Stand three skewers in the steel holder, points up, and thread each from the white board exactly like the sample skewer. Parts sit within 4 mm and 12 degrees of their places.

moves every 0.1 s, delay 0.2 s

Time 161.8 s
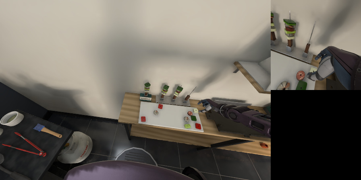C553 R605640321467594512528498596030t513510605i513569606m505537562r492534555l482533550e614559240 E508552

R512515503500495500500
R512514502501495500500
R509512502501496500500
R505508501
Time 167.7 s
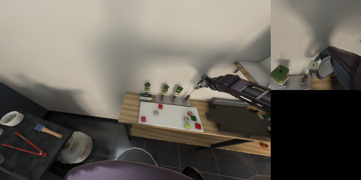C553 R596614345474594523561498579017t513519604i513558605m506538553r492535547l482535543e612556253 E508552

R499537499
R499534500
R499527499
R499517499
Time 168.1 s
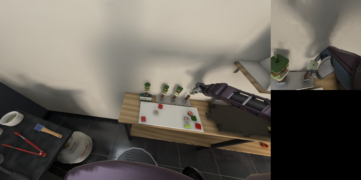C553 R596628344474594522561498579017t513519604i513558605m506538553r492535547l482535543e610560256 E508552

R499507499
hold
hold
R499500500t501507499i501493499r500501500
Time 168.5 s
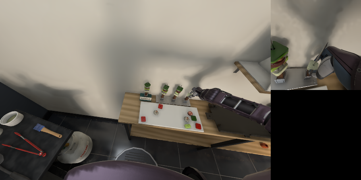C553 R596636344474594522561498579017t513519604i513558605m506538553r492535547l482535543e609564258 E508552

Rt500502500i500498500
Rt500499500i500501500r500499500
R500499498t500497500i500503500r500499500
R507499492t500495500i500505500
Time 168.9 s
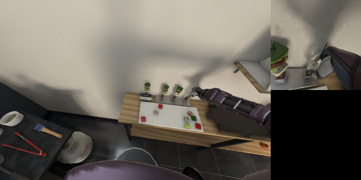C553 R596636344474594523561498579018t513518604i512558606m506538553r492536547l482535543e609564258 E508552

R513499484t500499500i500502500m500499502r500500502l500500501
R512502471500503500500t500493500i500508500m500499504r500498502l501498502
R505507460500508500500i500507500m500500505r500499504l500498504
R494512454500511500500t500495500m500500505l500499503e507501472
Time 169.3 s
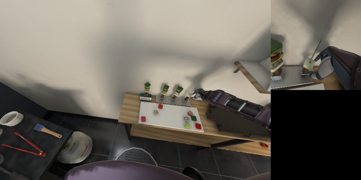C553 R600636340475594522562498579023t513514604i512562606m506537554r492535548l482535543e610564255 E508552

R485515454500512500500m500500505r500500503l500500505
R481516456500513500500
R480517456500513500500r500500502
R481516458501512500500m500500501r500500502
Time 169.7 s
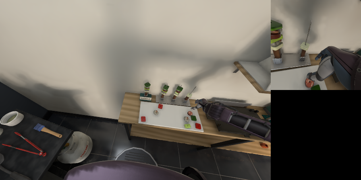C553 R597642323478594526573498569031t513509604i512569606m506537561r492534552l482533548e613564245 E508552

R483515461500511500500
R488511472500509500500r500500502
R491507482500506500500
R495503492
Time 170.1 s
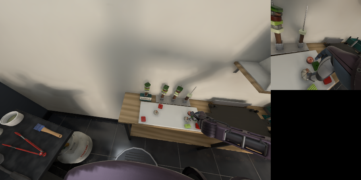C553 R591648307483594530583497556032t513509604i512569606m506537562r492534554l482533550e613567239 E508552

hold
hold
hold
R499500500
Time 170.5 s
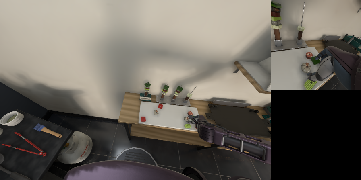C553 R589649303484594531585497552032t513509604i512569606m506537562r492534555l482533550e613569239 E508552

hold
hold
hold
R496505505
R493510510
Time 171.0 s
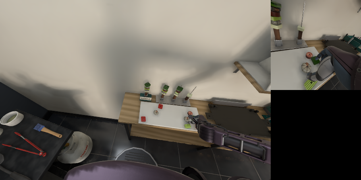C553 R589649303484594531585497553032t513509604i512569606m506537562r492534555l482533550e613569239 E508552

R493514511
R495514508499501500500
R496513504e496507511
R498512501500500500500t500505500i500496500e497505508
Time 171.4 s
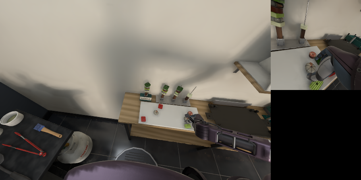C553 R587653306484594530585497553032t513509604i512569606m506537562r492534555l482533550e612572242 E508552

R499507500
R499503500500499500500t500505500i500495500
Rt500504500i500494500
Rt500504500i500494500
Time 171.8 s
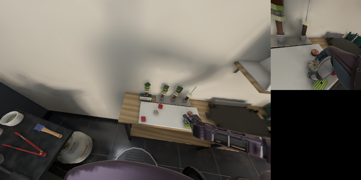C553 R587657307484594530585498552026t513513604i512566606m506537562r492534555l482533550e611574246 E508552

Rt500504500i500493500
Rt500504500i500493500
Rt500503500i501495499
Rt500508499i501491498m500500498r500500498l500500499
Rt500509498i501491497m500500497l501500498
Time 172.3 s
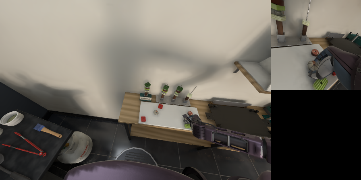C553 R587657307484594530585498553020t513516605i512560606m506537562r492534555l482533550e611574246 E508552

Rt500512498i501490498r500500497
Rt501511498m500500497l501500498
R499492500r500500498l500500498
R500478501m500500497r500500498l500500498
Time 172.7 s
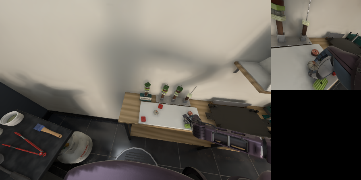C553 R587657307484594530585498553019t512516604i512558605m506537559r492534553l482533548e611574246 E508552

R502464507
R505453517i502490497m500500497r500500498l500500498
R508449525
R510447529m500500498r500500498l500501498
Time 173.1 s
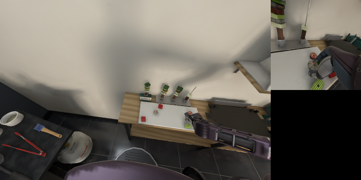C553 R587650308484594530585498553018t513517604i512558606m506537556r492533551l482533546e612570243 E508552

R511449531
R511449532
R511451533m500501499r499501499l500501499e500485510
R512454536e498487516
